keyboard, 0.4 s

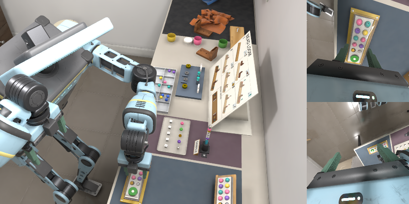R -291 694 478, 0 100 0, 42 0 91, 110. L -60 978 544, 0 100 0, 98 0 -20, 54. Base. Camera 1031, 0 73 68, 100 0 0

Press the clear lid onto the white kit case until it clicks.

L> f10 x8
